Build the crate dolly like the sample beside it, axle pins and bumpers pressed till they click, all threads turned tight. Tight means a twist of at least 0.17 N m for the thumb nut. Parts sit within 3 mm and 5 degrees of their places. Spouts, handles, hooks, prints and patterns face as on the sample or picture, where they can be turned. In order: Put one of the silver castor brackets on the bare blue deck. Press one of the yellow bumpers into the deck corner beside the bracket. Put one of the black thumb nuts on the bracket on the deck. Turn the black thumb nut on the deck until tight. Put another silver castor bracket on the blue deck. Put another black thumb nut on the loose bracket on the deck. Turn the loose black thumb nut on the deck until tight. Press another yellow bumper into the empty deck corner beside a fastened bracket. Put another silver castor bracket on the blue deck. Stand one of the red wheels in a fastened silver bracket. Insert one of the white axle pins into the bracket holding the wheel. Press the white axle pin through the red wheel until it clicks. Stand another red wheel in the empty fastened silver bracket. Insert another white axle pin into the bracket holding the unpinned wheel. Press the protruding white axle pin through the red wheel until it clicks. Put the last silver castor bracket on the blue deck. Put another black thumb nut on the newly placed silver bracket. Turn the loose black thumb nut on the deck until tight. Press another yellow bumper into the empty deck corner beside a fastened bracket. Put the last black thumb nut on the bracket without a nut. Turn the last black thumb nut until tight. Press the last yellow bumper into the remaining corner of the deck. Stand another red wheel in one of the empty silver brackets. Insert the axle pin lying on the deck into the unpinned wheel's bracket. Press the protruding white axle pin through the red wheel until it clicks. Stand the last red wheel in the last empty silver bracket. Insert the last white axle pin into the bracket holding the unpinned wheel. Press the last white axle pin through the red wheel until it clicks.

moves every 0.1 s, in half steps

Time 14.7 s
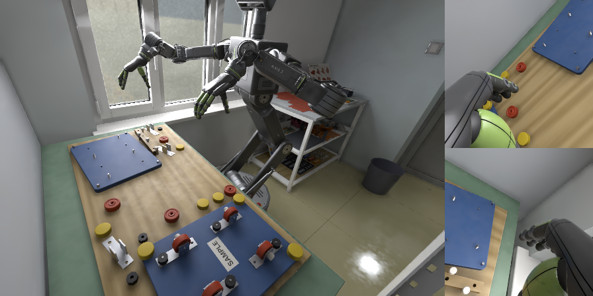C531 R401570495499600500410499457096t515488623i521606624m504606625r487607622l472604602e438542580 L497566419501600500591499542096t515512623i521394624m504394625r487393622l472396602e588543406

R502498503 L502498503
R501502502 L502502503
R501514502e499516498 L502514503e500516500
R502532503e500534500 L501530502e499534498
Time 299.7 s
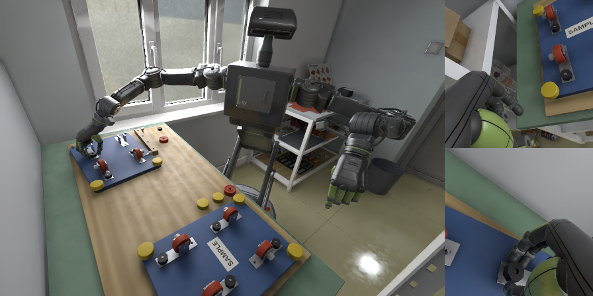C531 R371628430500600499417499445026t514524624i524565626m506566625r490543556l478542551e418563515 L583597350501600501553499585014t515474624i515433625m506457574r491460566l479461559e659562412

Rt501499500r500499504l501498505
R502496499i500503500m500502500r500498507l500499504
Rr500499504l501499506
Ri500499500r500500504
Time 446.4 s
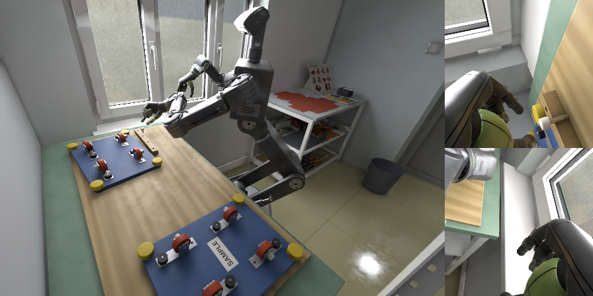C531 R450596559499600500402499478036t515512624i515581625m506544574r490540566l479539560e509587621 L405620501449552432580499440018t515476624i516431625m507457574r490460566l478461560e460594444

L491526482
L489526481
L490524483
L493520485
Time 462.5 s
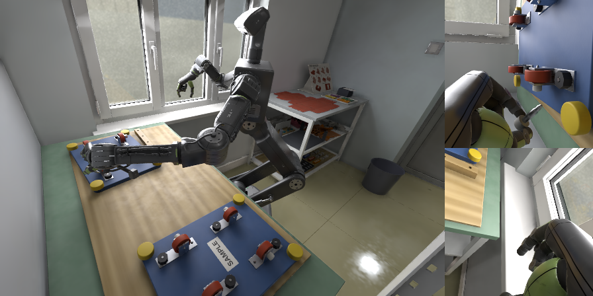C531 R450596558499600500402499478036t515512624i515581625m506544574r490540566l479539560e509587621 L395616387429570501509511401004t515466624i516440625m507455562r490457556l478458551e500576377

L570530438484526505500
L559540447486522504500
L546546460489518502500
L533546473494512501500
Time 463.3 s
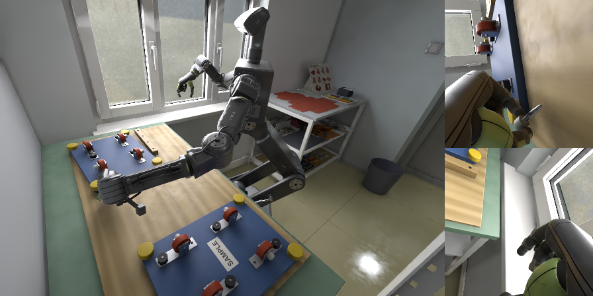C531 R450596558499600500402499478036t515512624i515581625m506544574r490540566l479539560e509587621 L408631375427568507491501400004t515466624i516440625m507455562r490457556l478458551e504579377

L498514501
L497514502
L497514502
L497510502
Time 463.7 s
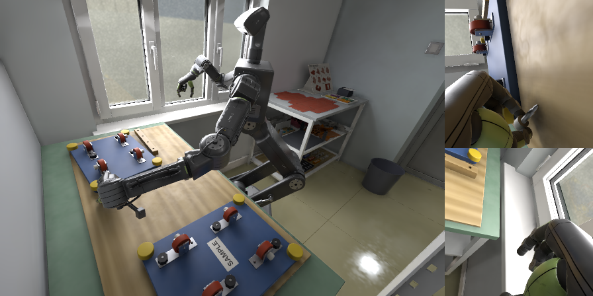C531 R450596558499600500402499478036t515512624i515581625m506544574r490540566l479539560e509587621 L407635375427568507491501400004t515466624i516440625m507455562r490457556l478458551e502581379

L498504501
hold
L501488502t501493498i501508497
L502476503t501496499i501505498m500501502r500501501l501501501
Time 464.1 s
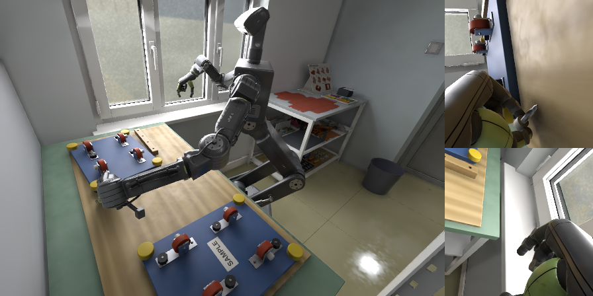C531 R450596558499600500402499478036t515512624i515581625m506544574r490540566l479539560e509587621 L407634375427568507491500400004t515466624i516440625m507455562r490457556l478458551e501582379

L498462508500498500500m500501503r500501502l501501502
L489450516503494501500i501505499r500501502e508474486
L478442525506490499500m500500502l500500502e505472490
L469438533508486498500
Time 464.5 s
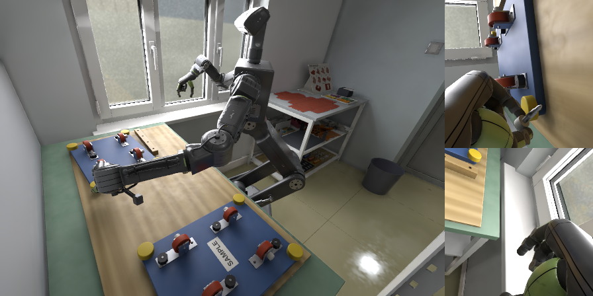C531 R450596558499600500402499478036t515512624i515581625m506544574r490540566l479539560e509587621 L403624379428569505497503400004t515467624i516439625m507456565r490458558l478459553e503577376

L455444546512482497500
L445454555514478496500t501494499i501506498r500500501
L435468563516476495500
L430480566517472497500t501493498i501507498
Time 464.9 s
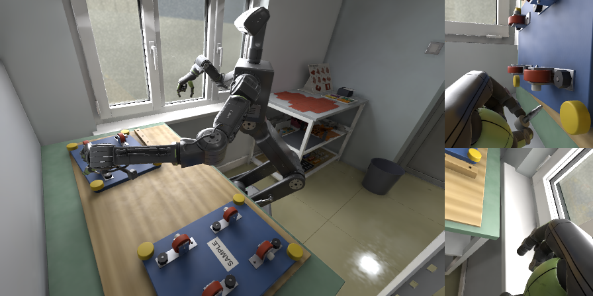C531 R450596558499600500402499478036t515512624i515581625m506544574r490540566l479539560e509587621 L391616391430571500514514402004t516467624i516440625m507456566r490458559l478459553e499577378

L430488569517470497500t501492498i501508498m500500499r500500499l501500499
L428492570517470497500t501491497i501509497r500499498
L426494571518470496500t501490497i501510497m500500498l500500498e450510533
L427498573517470494500t501489497i501511497r500499498
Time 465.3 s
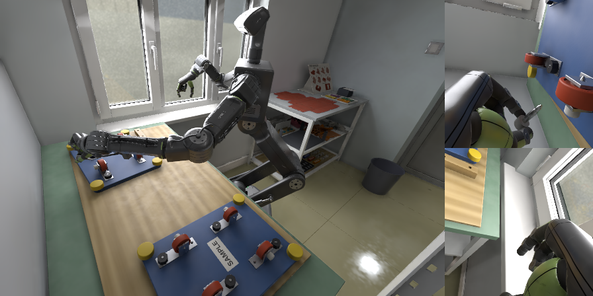C531 R450596558499600500402499478036t515512624i515581625m506544574r490540566l479539560e509587621 L374615406433574494536525410003t516466624i516440625m507456564r490457557l478459552e489581385

L428500570516472495500m500499498l500499499
L430504569517472497500
L434514564517472497500i502511496r500500499
L438524559514474496500
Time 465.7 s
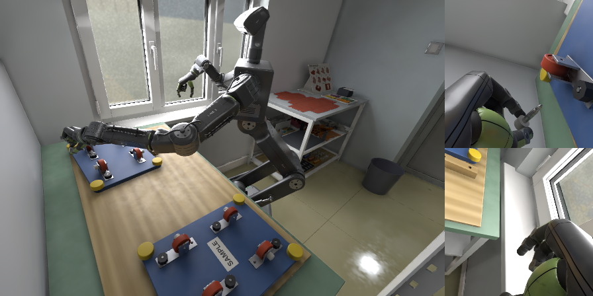C531 R450596558499600500402499478036t515512624i515581625m506544574r490540566l479539560e509587621 L359617420438578490554534423004t516466624i516441625m507455563r490457556l478458551e476582395

L447532551511478495500
L458536542510482496500
L470534528508486498500
L481528519504490500500
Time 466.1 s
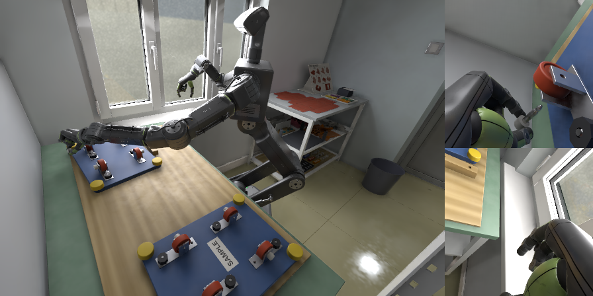C531 R450596559499600500402499478036t515512624i515581625m506544574r490540566l479539560e509587621 L350625428442580488564537433004t516466624i516441625m507455563r490457556l478458551e467584407

L492514510
L500502504500498500500
L503498501
hold
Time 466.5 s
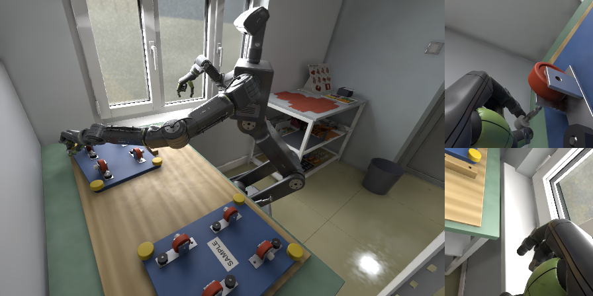C531 R450596559499600500402499478036t515512624i515581625m506544574r490540566l479539560e509587621 L349626429442580488565537434004t516466624i516441625m507455563r490457556l478458551e466585410

hold
L512486493498504501500
L522472482496508500500
L535462469492512502500
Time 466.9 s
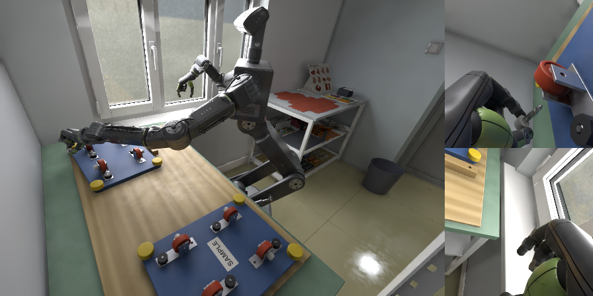C531 R450596559499600500402499478036t515512624i515581625m506544574r490540566l479539560e509587621 L352623426441580488562536431004t516466624i516441625m507455563r490457556l478458551e468584407

L546460460490516504500e537484442
L558464448488522503500
L567468440486526504500
L577478434484528505500
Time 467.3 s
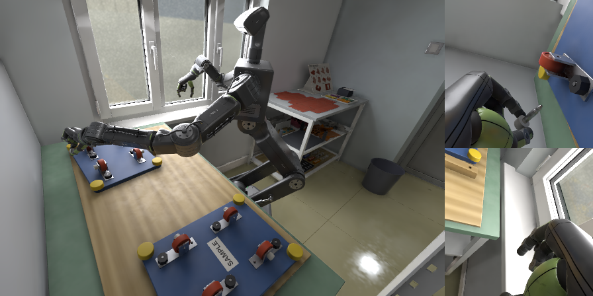C531 R450596558499600500402499478036t515512624i515581625m506544574r490540566l479539560e509587621 L365616415436577491549530418004t516466624i516441625m507455563r490457556l478458551e478582393

L581488429483530506500
L582496427481532507500
L582498427480534505500
L583500425482532504500
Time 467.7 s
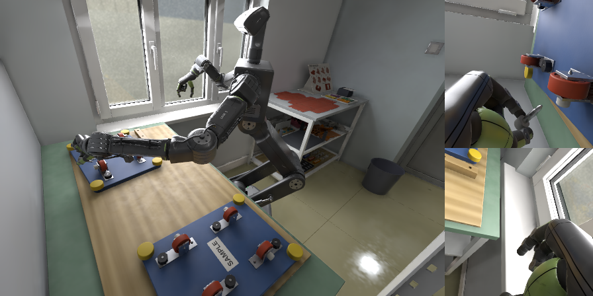C531 R450596558499600500402499478036t515512624i515581625m506544574r490540566l479539560e509587621 L382615399431573496526519406004t516466624i516441625m507455563r490457556l478458551e492580383

L582500427483532506500e549472465
L580508428483532506500e542474472
L577516430483530503500
L568530439485526502500
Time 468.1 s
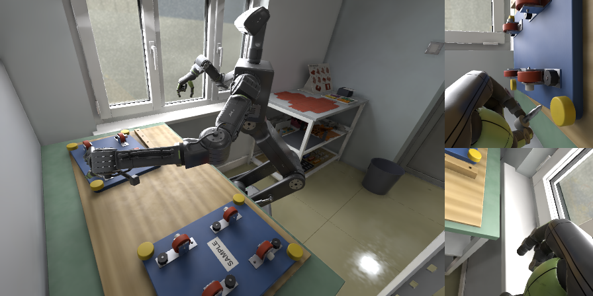C531 R450596558499600500402499478036t515512624i515581625m506544574r490540566l479539560e509587621 L397617385428570502506509401004t516466624i516441625m507455563r490457556l478458551e501575377

L559540447486522504500
L545546458490518504500
L533546470492512502500
L521538485496506500500
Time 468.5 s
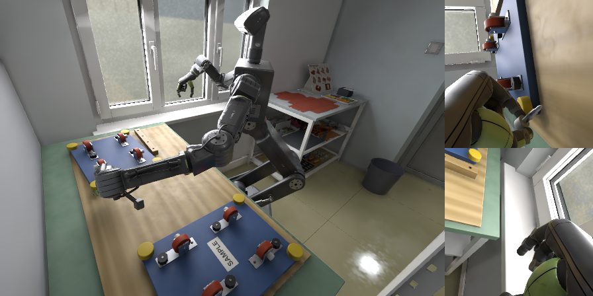C531 R450596558499600500402499478036t515512624i515581625m506544574r490540566l479539560e509587621 L407628376427568506492501400004t516466624i516441625m507455563r490457556l478458551e504577376

L512526493497504499500
L503518498
L501514502
L501514502
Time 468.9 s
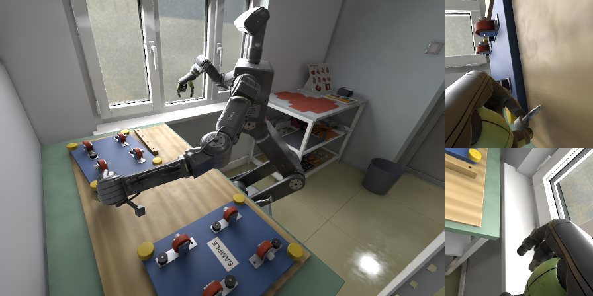C531 R450596558499600500402499478036t515512624i515581625m506544574r490540566l479539560e509587621 L408631375427568507491500400004t516466624i516441625m507455563r490457556l478458551e503579378

L498514501
L497514502
L497510502
hold
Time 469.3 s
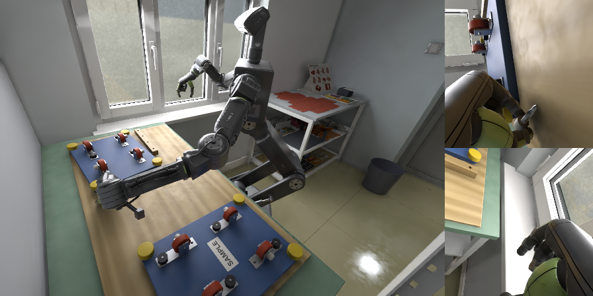C531 R450596558499600500402499478036t515512624i515581625m506544574r490540566l479539560e509587621 L407635375427568507491500400004t516466624i516441625m507455563r490457556l478458551e501581379

hold
L504488502t501492497i501507498
L502476503t501494498i500504499m499501501r500500501
L495462508502496499500m499501502r500501502l501501501
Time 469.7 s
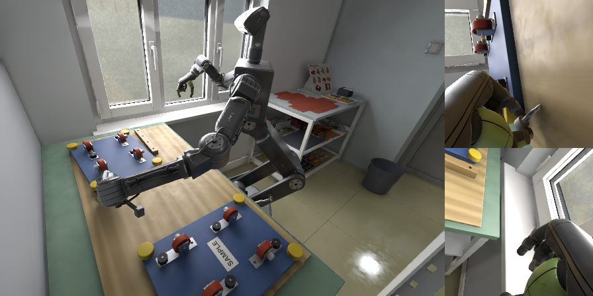C531 R450596558499600500402499478036t515512624i515581625m506544574r490540566l479539560e509587621 L407632375427569507491500400004t516466624i516440625m506455563r490457557l478458551e502581378

L488450515504494500500m500501503l501501502
L480442524506490499500r500501502e507472489
L470438535508486498500
L455444546511482498500
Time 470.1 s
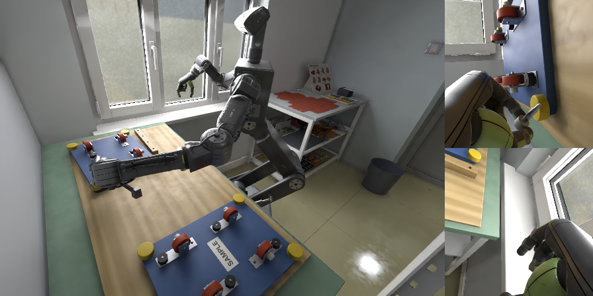C531 R450596558499600500402499478036t515512624i515581625m506544574r490540566l479539560e509587621 L401620381428570504500506400004t516466624i515440625m507456566r490458559l479459553e503575376

L445456555512478497500t500494499
L435468563516474495500i501506499
L430478566517472497500t500493498i501507498
L428488570517472497500t500492498i501508498m500500499r500500499
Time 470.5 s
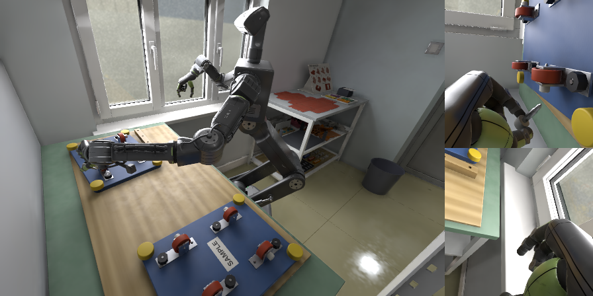C531 R450596558499600500402499478036t515512624i515581625m506544574r490540566l479539560e509587621 L386615394431572498520516403004t516466624i516440626m507456566r490458559l479459553e497578379

L428494570518472496500t501491498i502510497r500499498l500500499
L426496571517470494500t501490497i502510497m500499498e450510533
L426498571516470495500t501489496i502511496r500499498l500499498
L428498570517470497500m500499498
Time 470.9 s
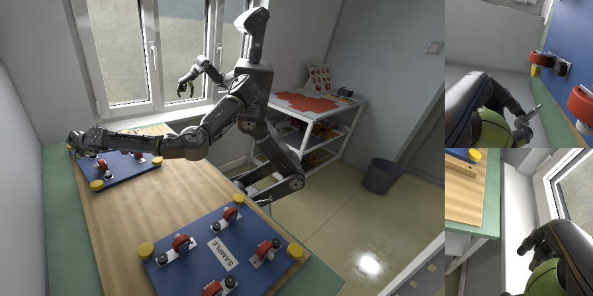C531 R450596558499600500402499478036t515512624i515581625m506544574r490540566l479539560e509587621 L370615409435575493541527413003t516466624i516440625m507455564r490457557l478458551e485581387

L430504569517470497500i501511496
L434514564516472495500
L439526561516474495500
L447534551512478497500
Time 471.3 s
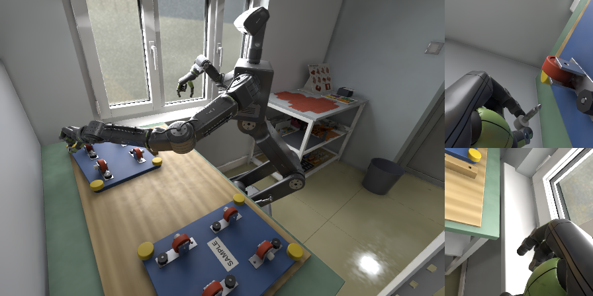C531 R450596558499600500402499478036t515512624i515581625m506544574r490540566l479539560e509587621 L356619423439579490558535427004t516466624i516440625m507455563r490457556l478458551e473582399

L458536542510482496500
L471532529506486499500
L481526519504490500500
L492514510
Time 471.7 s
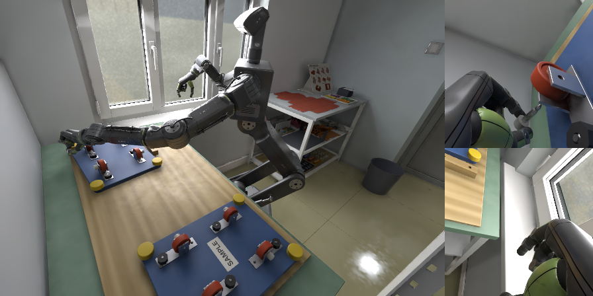C531 R450596559499600500402499478036t515512624i515581625m506544574r490540566l479539560e509587621 L349626429442580488565537434004t516466624i516440625m507455563r490457556l478458551e466585409

hold
hold
hold
hold
L494498506502502496500
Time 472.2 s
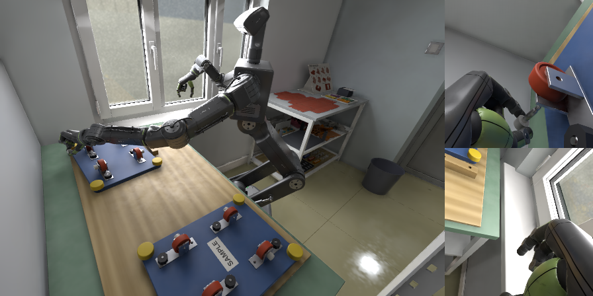C531 R450596559499600500402499478036t515512624i515581625m506544574r490540566l479539560e509587621 L349626429442580488565537434004t516466624i516440625m507455563r490457556l478458551e466585410

L487498513506504491500
L485496518508504490500
L487496517507504493500
L483496510507504493500
